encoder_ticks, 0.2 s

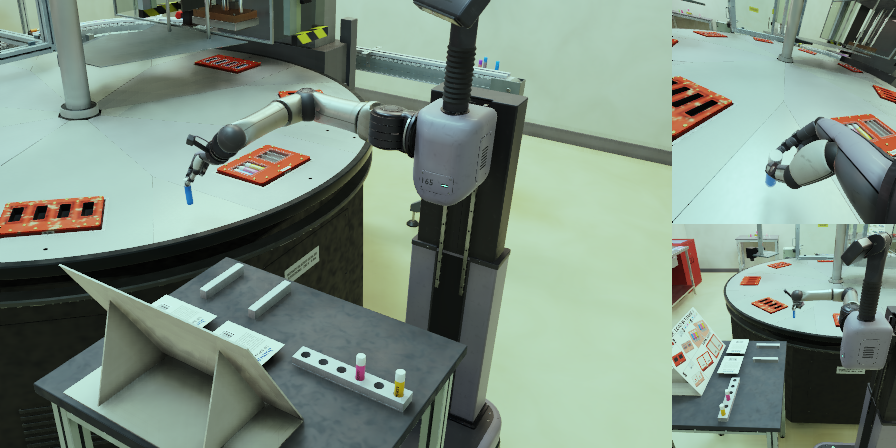R joints 94 105 84 106 42 93 -33, 331 -606 1036, 43 -37 -83, -70 -72 -4, 7, tips 12 26 104, 13 52 105, 5 38 53, -9 36 47. Torso joints 826. Base. Camera 1545 567 1791, -76 -45 -47, -52 85 3
3115,3245,2999,3249,2522,3108,1669,7,12,26,104,13,52,105,5,38,53,-9,36,47,826,0,0,2048

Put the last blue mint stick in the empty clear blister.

3117,3333,3017,3200,2555,3141,1638,0,13,33,102,14,43,102,5,38,53,-8,36,47,826,0,0,2048
